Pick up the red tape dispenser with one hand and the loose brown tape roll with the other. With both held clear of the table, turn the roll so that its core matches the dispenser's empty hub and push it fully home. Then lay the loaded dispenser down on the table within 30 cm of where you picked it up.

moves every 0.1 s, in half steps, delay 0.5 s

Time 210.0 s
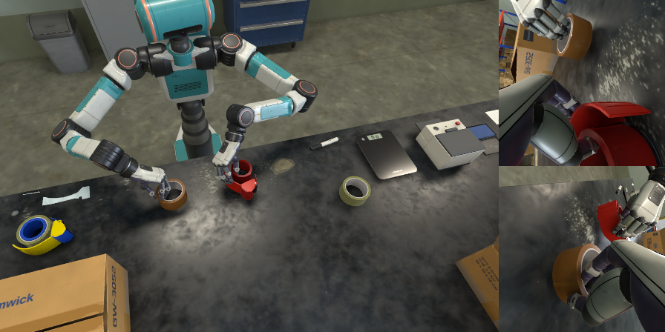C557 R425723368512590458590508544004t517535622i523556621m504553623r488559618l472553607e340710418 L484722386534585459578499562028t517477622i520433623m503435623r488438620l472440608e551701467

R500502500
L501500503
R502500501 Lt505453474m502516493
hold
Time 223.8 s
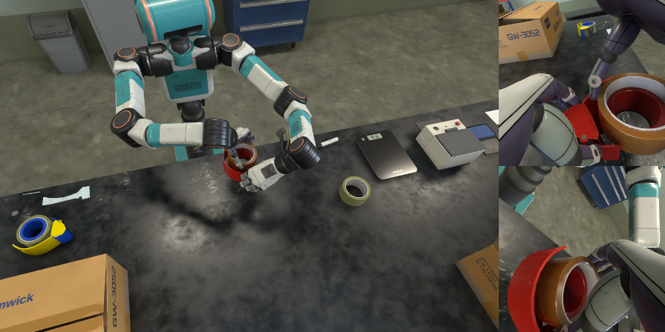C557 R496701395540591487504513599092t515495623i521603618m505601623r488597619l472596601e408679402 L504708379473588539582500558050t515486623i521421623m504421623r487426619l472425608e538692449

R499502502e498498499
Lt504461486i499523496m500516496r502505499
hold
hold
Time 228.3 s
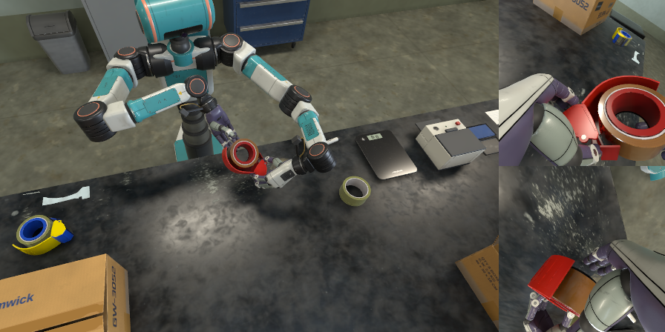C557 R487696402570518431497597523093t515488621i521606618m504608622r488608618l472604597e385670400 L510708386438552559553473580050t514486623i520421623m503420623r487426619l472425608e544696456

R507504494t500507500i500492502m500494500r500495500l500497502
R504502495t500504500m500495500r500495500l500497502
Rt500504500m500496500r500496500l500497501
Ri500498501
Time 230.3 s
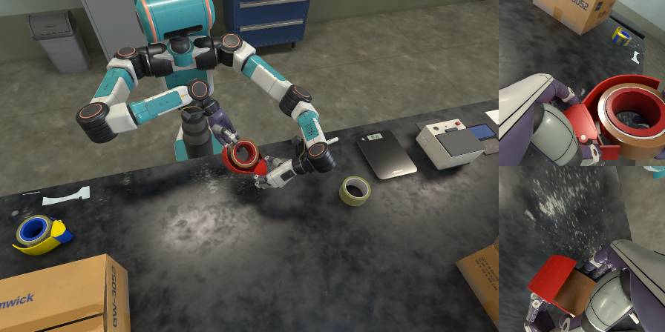C557 R489698401570518431497597522056t515509622i521580623m504581623r488585619l472598600e386671400 L510708386438552559554473580050t514486623i520421623m503420623r487426619l472425608e544697456

Rt500504499i500496500m500498499r500499500l500495502
Rt501519496i499487499m500492498r500497500l500494503
Rt503536489i499477497m500486497r500494500l500492503
Rt505547480i499471494m501484495r500493500l500491503
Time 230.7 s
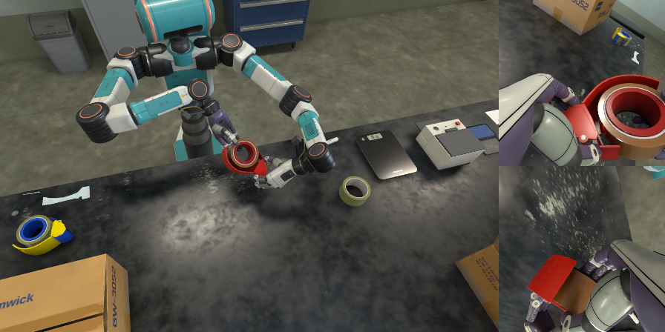C557 R489698401570518431497597522051t515513622i521581623m504575623r488586619l472598600e386671400 L510708386438552559554473580050t514486623i520421623m503420623r487426619l472425608e544697456

Rr500492500l501490503
Rt505545480i500472494m501485495r500492499l501490502
Rl501490502 L500498500
R500500500501500503500t504545479l500491501 L503498499
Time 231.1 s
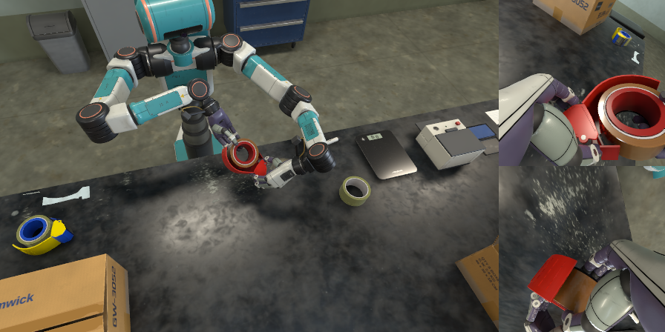C557 R489698401570518431497597522046t515515622i521579623m504575622r488584619l472592603e386671400 L510708386438552559554473580050t514486623i520421623m503420623r487426619l472425608e544697456

R499500502r500492499
hold
R497500501502498501500
hold
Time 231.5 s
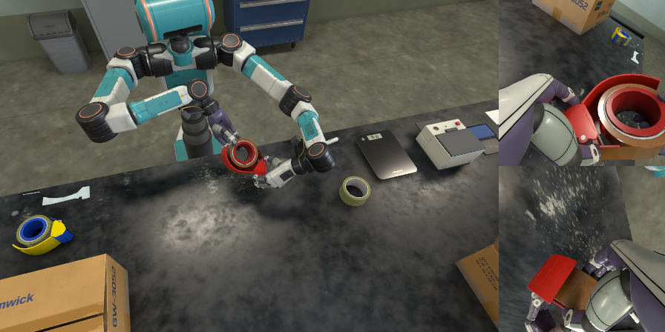C557 R489697401570517431497598522041t516518622i520576623m504572622r488582619l473579607e386671400 L509708387438551559554473580050t514486623i520421623m503420623r487426619l472425608e544697456

hold
hold
Rt501526493i500486498m500493498r500496500l500499500
Rt500501500i500499500m500499500r500501500l500501500
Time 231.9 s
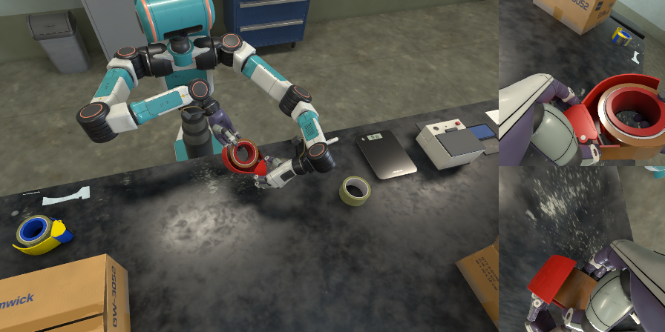C557 R489698400570517431497598521041t516518622i520576623m504571622r488581619l472574607e386671400 L510708386438551559553473580050t515486623i520421623m503420623r487426619l472425608e544697456

Rt500499500i500501500m500501500
Rr500501500l500501500
Rt500501499i500501500m500500499r500501500l500501500
Rt500500499m500500499r500501500l500502500
Rt500496499i500504500m500504500r500505500l500505499
Rt499493500i500508500m500510500r500508500l500510498
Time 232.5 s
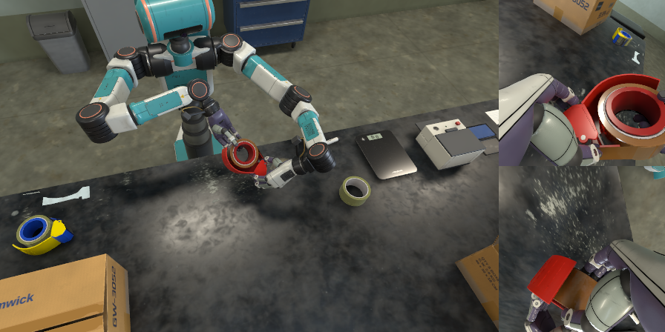C557 R489698400570518431497598522044t516516622i520577623m504572622r488582619l472574607e386671400 L510708386437551559553473580050t515485623i519421623m503420623r487426619l472425608e544697456

Rt498491500i501512499m500515500r500510500l500511497
Rt499492501i501512499m500514501r500511500l500511497
Rt499492500i501510498m500511500r500511500l500510497
Rt500492500i500509498m500509500r500511500l499509496
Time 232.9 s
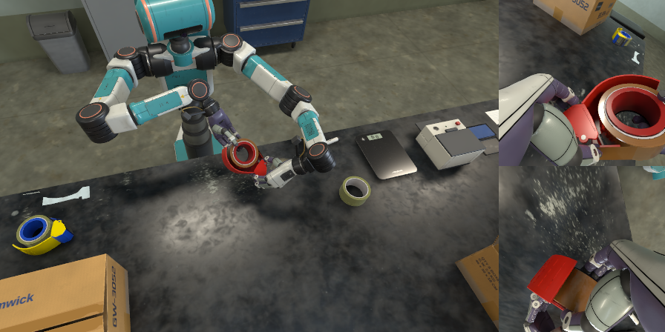C557 R489698400570518431496597522048t517514622i520580623m504574622r488584619l472576607e386671400 L510708386438552559553473580050t515486623i520421623m503420623r487426619l472425608e544697456

Rt500491500i500509498m500510500r500511498l499508496 Lt503462485i501523496m502516496r500505500
Rt500492500i500508497m500509500r500509498l499507497
Ri500504499r500504498l500504498
Rt500497500r500501500
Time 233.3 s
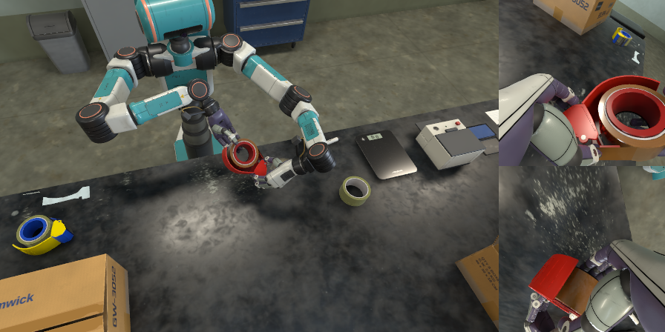C557 R489698400571518431496597522072t515504622i521593622m504590623r488596619l472589604e386671400 L510708386438552559553473580050t514486623i520421623m503420623r487425619l472425608e544697456

Ri500498500r500498501 Lr500503499
Ri500498501r500498501
R496496505r500497502
R491492509r500497501 Li500523497m500517496r500506499
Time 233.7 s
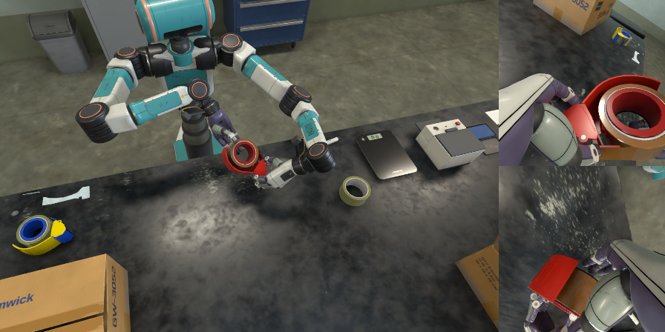C557 R489698400570518431496597522093t515494622i521603619m504601623r488609618l471599600e386671400 L510708386438552559553473580050t514485623i520421623m504420623r487425620l472425608e544697456

R485486515r500497501
R476480520r500499500
R466474522503504499500r500498500
R455470522508510497500
R443468514513516495500 L497498501498502499500
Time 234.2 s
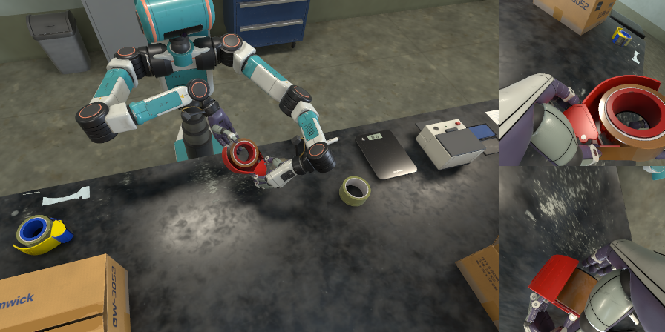C557 R488697401570518431496597522093t515492622i521602620m504603623r488607619l472600599e385671400 L510708386438552559554473580050t514485623i521421623m504420623r487425620l472425608e544697456

R431466502519526491500 L496500498492506499500
R423466492525534487500 L492506492485510495500
R419466486529540484500 L488508488480514491500
R420466484529540484500 L485508489474518489500
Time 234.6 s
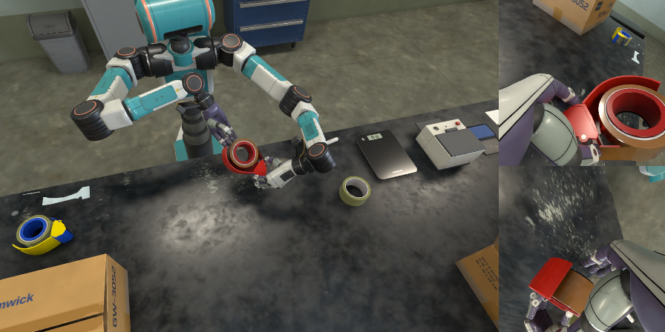C557 R484694404570519431497597523093t515492622i521602620m504603623r488604619l472600599e382669400 L510708386438552559554473580050t514485623i521420623m504420623r487425620l472425608e544697456

R426468485528536486500 L485512489470520489500t504462485i500524496r501505499
R441474489523530488500 L487514490470520489500
R461482494515522491500 L487512490471520487500
R477490497508512497500 L487512490471520487500
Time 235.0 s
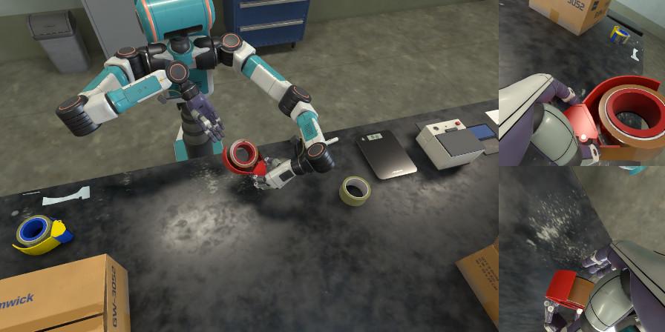C557 R467686405555526421512592538093t515492622i521602620m504603623r488603619l472600599e368666403 L509710385443558557557478579050t514485623i521420623m504420623r486425620l472425608e542696454

R490496498503504499500 L486514492472520490500
L488518493475516491500
L492522494481512494500e503506508
L495526498486508496500
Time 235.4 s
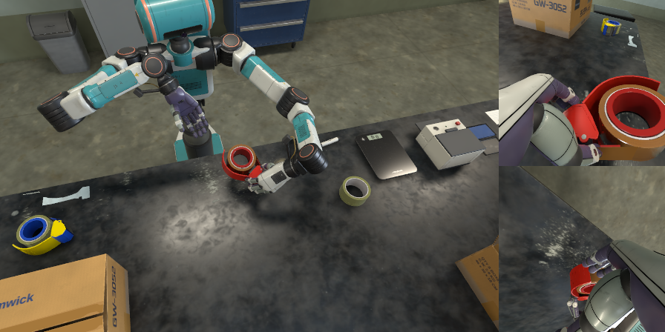C557 R452681402539536415530582549093t515492622i521601620m504603623r488603619l472600599e358666405 L507713383455573552566488574050t515485623i521420623m504420623r487426619l472425608e541696453

L498528499495504498500
L500526500
R500498500 L500520500500500500500
L499514502
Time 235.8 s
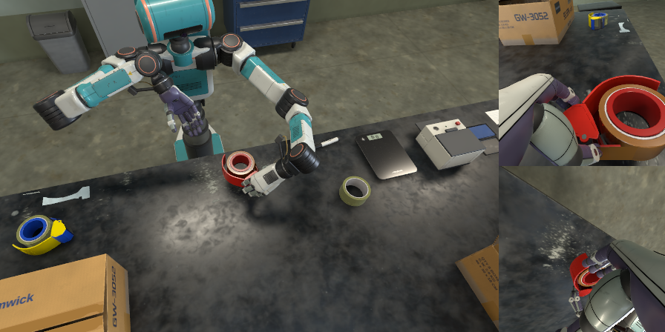C557 R449680401535539415534579550093t515492622i521601620m504603623r488603619l472600599e355666406 L504717380469586540575497566050t515486623i521421623m504420623r487426619l472425608e540698452

L499506502
L500502500
hold
hold
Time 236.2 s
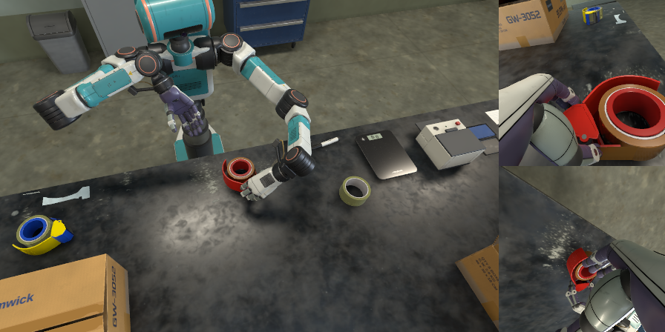C557 R449680401535539415534579550093t515492622i521601620m504603623r488603619l472600599e355666406 L504724379473589536578499563050t515486623i521421623m504420623r487426619l472425608e541700454

hold
L499500502t501479495i500512499m500508498r500502500
Lt499500500i500501500m500499500r500499500
Lt500501500i500499500l500499500
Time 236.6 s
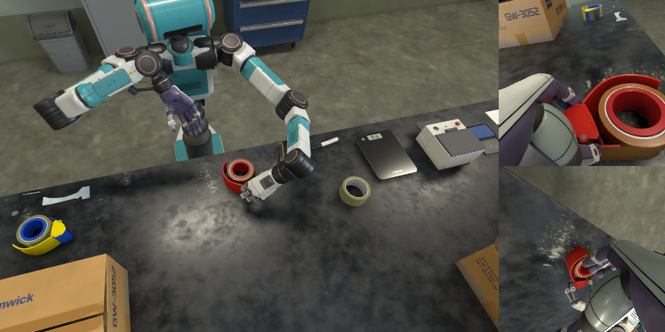C557 R449679401535539415534579550093t515492622i521601620m504603623r488603619l472600599e355666406 L504726379473590535578499563050t515486623i521421623m504420623r487426619l472425608e541701454

L499498502r500499500
Lt501500500i500499500m500499500r500499500l500498500
L500500500t501500500m500499500r500498500l500498500
Lt501504499i500495500m500495500r500495500l500495499
L502498501t500507499i500491500m500492500r500490500l500491498
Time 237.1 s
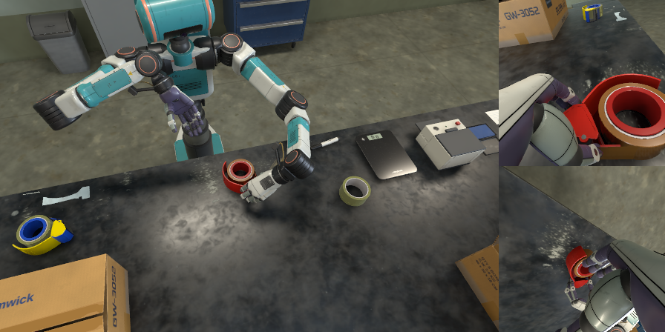C557 R449679401535539415534579550093t515492622i521601620m504603623r488603619l472600599e356666406 L504726379473589535578499563051t515486623i521420623m504419623r487425620l472425608e541701454

L502496501t500510499i500488499m500490500r500488500l501491498
L499490502t500508499i500490498m500490499r500488500l501491497
L499480502t500506500i500492498m500490500r500489500l500491497
L497468501m500494500l499492497
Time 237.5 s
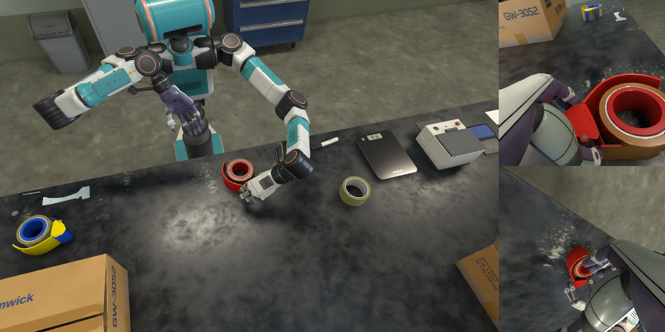C557 R449679401535538415534579550093t515492622i521601620m504603623r488603619l472600599e355666407 L503726379473589536578499563056t515489623i521418623m504418623r487424619l472423607e540701454

L498456504i500499500m500498500
L499448508m500501500
L502446521i500502501m500502500
L502444534
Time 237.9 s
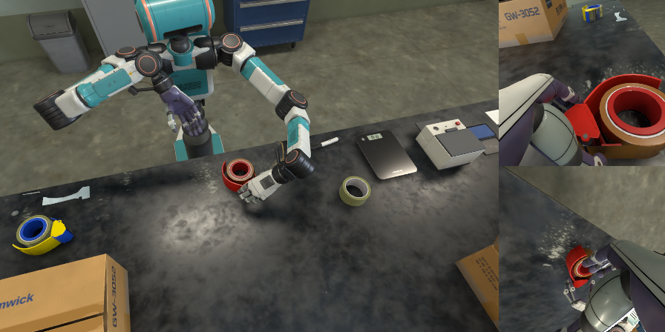C557 R449679401536539415534579550093t515492622i521601620m504603623r488603619l472600599e356666406 L504726379473589536578499563076t515498622i521406622m504408623r487411620l473413605e541701454

L502448549e532484532
L500450559
L502454560
L503460554
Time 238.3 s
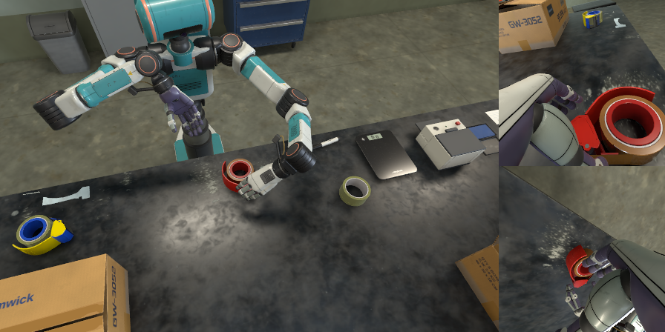C557 R449679401535539415534579550093t515492622i521601620m504603623r488603619l472600599e355666406 L503717380473589535578499563083t515501622i521403621m504403623r487404620l472405602e541697453

L502472540
L499482526
L499490513
hold
